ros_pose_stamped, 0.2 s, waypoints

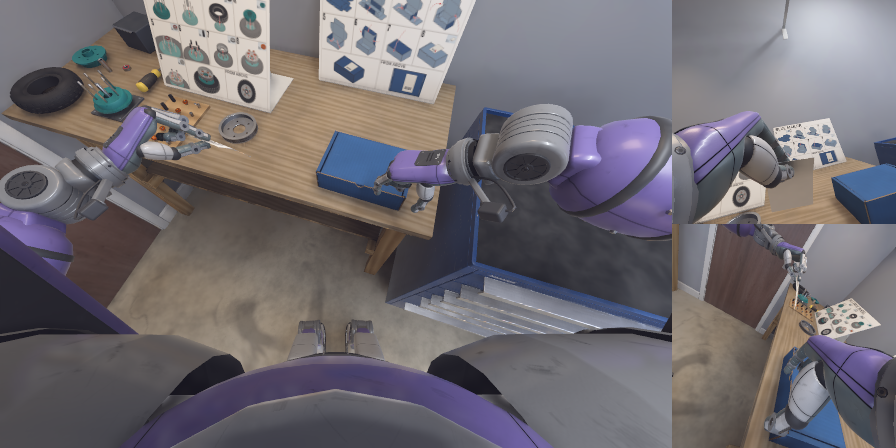R 314 -123 143, 3 4 -100, 47 88 5, 45, tips 15 6 124, 15 87 126, 6 44 74, -10 41 66. L 400 251 218, 43 -67 -60, -70 17 -69, 0, tips 16 -39 124, 17 -51 125, 6 -44 67, -10 -42 60. Base. Head 0 66. Camera 81 0 537, 41 0 -91, 0 -100 0
right_pose: {position: {x: 0.3144, y: -0.1230, z: 0.1435}, orientation: {x: 0.240, y: 0.970, z: 0.024, w: 0.007}}
right_gripper: {position: 0.0450}
right_thumb: {thumb_x: 0.0149, thumb_y: 0.0056, thumb_z: 0.1245}
right_index: {index_x: 0.0150, index_y: 0.0875, index_z: 0.1255}
right_middle: {middle_x: 0.0061, middle_y: 0.0437, middle_z: 0.0744}
right_ring: {ring_x: -0.0100, ring_y: 0.0405, ring_z: 0.0662}
left_pose: {position: {x: 0.3998, y: 0.2512, z: 0.2177}, orientation: {x: -0.465, y: 0.765, z: -0.445, w: 0.009}}
left_gripper: {position: 0.0000}
left_thumb: {thumb_x: 0.0155, thumb_y: -0.0392, thumb_z: 0.1237}
left_index: {index_x: 0.0166, index_y: -0.0514, index_z: 0.1254}
left_middle: {middle_x: 0.0064, middle_y: -0.0440, middle_z: 0.0675}
left_ring: {ring_x: -0.0100, ring_y: -0.0415, ring_z: 0.0601}
base: {forward: 0.0000, left: 0.0000, turn_left: 0.000}
head: {pan: -0.001, tilt: 1.149}

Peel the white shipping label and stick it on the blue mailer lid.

right_pose: {position: {x: 0.3236, y: -0.1287, z: 0.1430}, orientation: {x: 0.238, y: 0.971, z: 0.021, w: 0.006}}
right_gripper: {position: 0.0445}
right_thumb: {thumb_x: 0.0149, thumb_y: 0.0057, thumb_z: 0.1245}
right_index: {index_x: 0.0151, index_y: 0.0877, index_z: 0.1255}
right_middle: {middle_x: 0.0061, middle_y: 0.0437, middle_z: 0.0742}
right_ring: {ring_x: -0.0100, ring_y: 0.0406, ring_z: 0.0659}
left_pose: {position: {x: 0.4011, y: 0.2396, z: 0.2169}, orientation: {x: -0.463, y: 0.764, z: -0.448, w: 0.012}}
left_thumb: {thumb_x: 0.0157, thumb_y: -0.0417, thumb_z: 0.1233}
left_index: {index_x: 0.0171, index_y: -0.0482, index_z: 0.1239}
left_middle: {middle_x: 0.0064, middle_y: -0.0440, middle_z: 0.0670}
left_ring: {ring_x: -0.0100, ring_y: -0.0415, ring_z: 0.0602}
